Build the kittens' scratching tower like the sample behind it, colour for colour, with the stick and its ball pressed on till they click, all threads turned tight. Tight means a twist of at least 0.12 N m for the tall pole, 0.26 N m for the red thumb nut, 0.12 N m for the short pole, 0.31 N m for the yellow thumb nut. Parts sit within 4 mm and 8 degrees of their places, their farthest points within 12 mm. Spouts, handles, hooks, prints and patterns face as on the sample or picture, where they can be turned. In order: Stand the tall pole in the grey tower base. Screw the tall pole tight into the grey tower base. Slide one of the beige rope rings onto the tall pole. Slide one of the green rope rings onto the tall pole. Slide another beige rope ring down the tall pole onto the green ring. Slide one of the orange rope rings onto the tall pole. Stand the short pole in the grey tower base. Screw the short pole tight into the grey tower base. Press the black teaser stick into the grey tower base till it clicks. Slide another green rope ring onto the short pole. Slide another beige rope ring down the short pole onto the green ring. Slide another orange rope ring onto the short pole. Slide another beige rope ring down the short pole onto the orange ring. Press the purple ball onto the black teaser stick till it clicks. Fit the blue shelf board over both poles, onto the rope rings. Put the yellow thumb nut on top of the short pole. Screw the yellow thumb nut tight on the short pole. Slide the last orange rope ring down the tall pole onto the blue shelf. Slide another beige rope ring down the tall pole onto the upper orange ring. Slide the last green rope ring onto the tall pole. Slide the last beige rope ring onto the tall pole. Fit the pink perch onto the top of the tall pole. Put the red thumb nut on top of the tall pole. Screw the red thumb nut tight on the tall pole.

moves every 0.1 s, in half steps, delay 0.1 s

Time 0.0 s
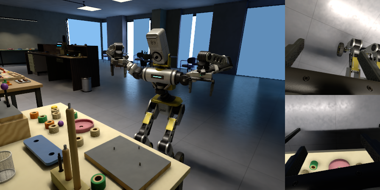C515 R457556583500600500585500448110e433515650 L587566500500600500415500552110e640525547

hold
R500494500 L500494500
R500480500e500482500 L500480500e500482500
R500464500e500464500 L500464500e500464500
R500454500e500454500 L500454500e500454500
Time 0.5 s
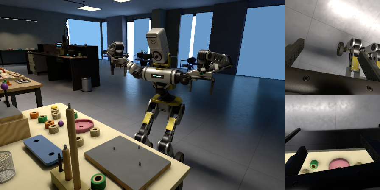C515 R456553583500600500585500448110e433514650 L587563500500600500415500552110e640523547

R500456500e500456500 L500456500e500456500
R500462500e500458500 L500462500e500460500
R500478500e499472502 L500478500e503474499
hold
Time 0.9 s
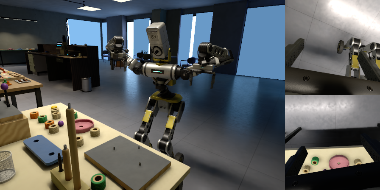C515 R456544583500600500585500448110e434504650 L587554500500600500415500552110e640514547

R500500500
hold
hold
hold
R500500500500540500460 L497498501503496499500
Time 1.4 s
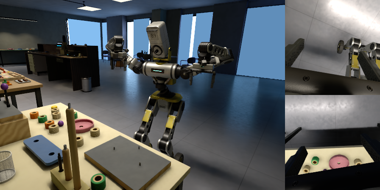C515 R457544583500600500585500448110e433503650 L587554500500600500415500552110e640513547

R500500500500580500460e502496501 L492494505507492497500
R500500500500596500462 L487490509512488496500
R500500500500596500500e502498501 L480486513519482496500
R500500500500596500500 L474482515522476495500
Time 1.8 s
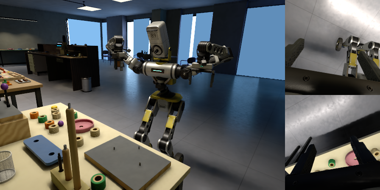C515 R457544583500600500545500411060e434502650 L585552501502600507411499546110e635508545

R498500499500590500500e502500501 L472480515523474493500
R500500500500558500500 L470480517526474493500
R500500500500522500500 L472480518526474493500
L472480515524476496500
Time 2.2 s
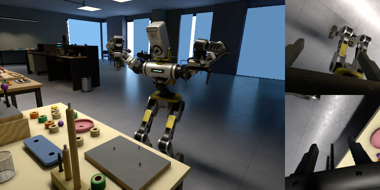C515 R457544583500600500494500400060e434501650 L579548505504597526404497528110e625501542

L472478511523478501500
L474478507521480504500
L475476503519482507500
L478476498518486513500
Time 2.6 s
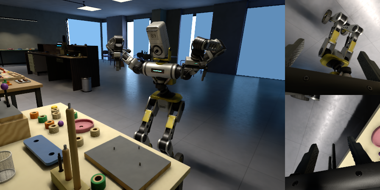C515 R456544583500600500494500400060e434501650 L574544507499592540401494513110e621500540

L478474493514490519500
L479474489511492524500
L481472485509492527500
L483472482506494532500
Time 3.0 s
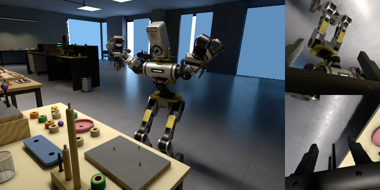C515 R457544583500600500494500400060e434501650 L569538506484586549402480503110e618501537

L483472478505498536500
L483470478505498536500
L483470478505498536500
L483468478503498537500
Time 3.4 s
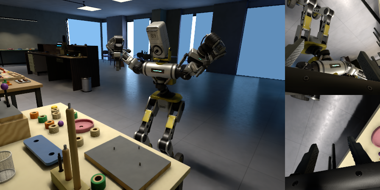C515 R456544583500600500494500400060e434501650 L565531501459575552412453498110e620506534

L484468476503498537500
L485468474504498538500
L485468474504498538500
L486466477504498538500
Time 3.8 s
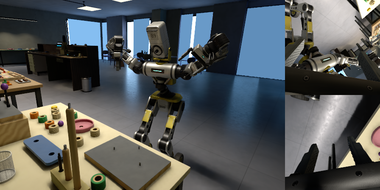C515 R457544583500600500494500400060e434501650 L561524495439559554428430495110e620510531

L486466477503498537500
L487466475503498537500
L487466475504498538500
L489466476505498536500
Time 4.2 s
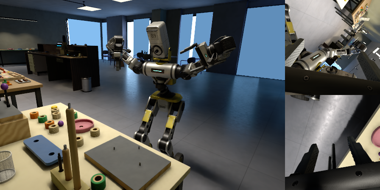C515 R457544583500600500494500400060e434501650 L558517490425538554451413493110e618514527

L489464476505498536500
L489464476503498537500
L489466476504498535500
L491472480504500531500
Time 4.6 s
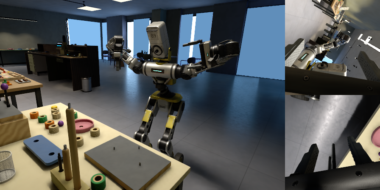C515 R456544583500600500494500400060e434501650 L556509485417515553476403490110e615519524

L494478484503500525500
L495484490501498517500
L497488493501498510500
L499494497501500506500
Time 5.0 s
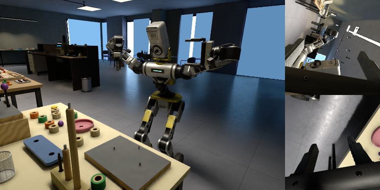C515 R457544583500600500494500400060e434501650 L555505482415501553492401488110e613521522

hold
hold
hold
R489500502
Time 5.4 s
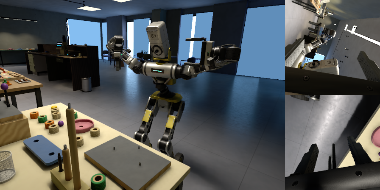C515 R457544583500600500494500400060e434501650 L555504482415498553494401487110e613521522

R475500503
R449500506500502500500
R427500506
R409500509500504500500
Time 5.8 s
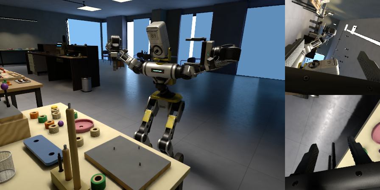C515 R449544584500600500493500400060e433504652 L555504482415498553494401487110e613521522

R399500510500504500500
R396500510500504500500e488520511
R396500510e492514505
R396500510501504503500e494512498
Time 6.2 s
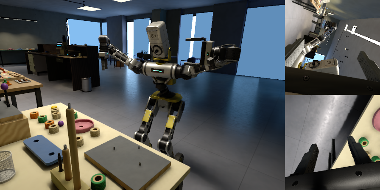C515 R427544586501600500490500400060e429510655 L555504482415498553494401487110e613521522

R395500509e494510491
R395500509499504502500e494506484
R398500509e494502475
R398500509499502502500
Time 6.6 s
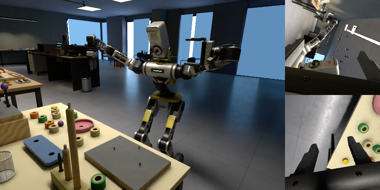C515 R402544588501600500487500401060e428512652 L555504482415498553494401487110e613521522

R403498507501502503500
R416500506501504503500
R434498503
R454498502
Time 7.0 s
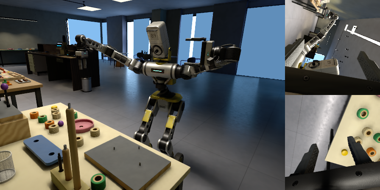C515 R385544590500600500485500401060e427512645 L555504482415498553494401487110e613521522

R472498499
R487500499
R496500500500500500500
hold
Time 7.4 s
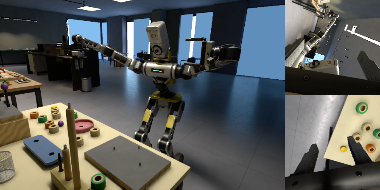C515 R380544590500600500485500401060e427513640 L555504482415498553494401487110e613521522

hold
B500500501
B500500511
B500500528
R502498497 B500500544
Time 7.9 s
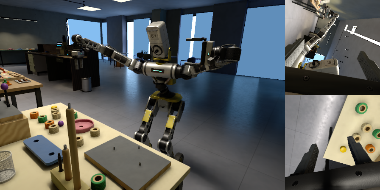C515 R380544588500600500486500401060e427513638 L556504482415498552494401487110e614521523

L504500498 B500500549
L503500499 B500500542
B500500526
R499502502 B502500508
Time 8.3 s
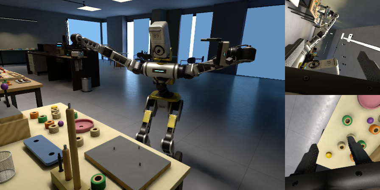C515 R387544566500600500499500400060e427513622 L576504484409498541496401487110e627521532

R498502503 L496500500 B509500499
B518500498
B528500500
B537500501
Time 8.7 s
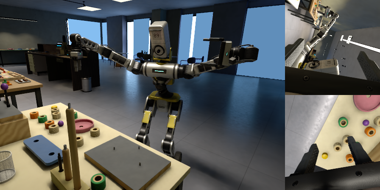C515 R386544560500600500501500400060e424513614 L575504480408498539496401487110e625521527

B545500501
B552500500
B558500500
B563500500
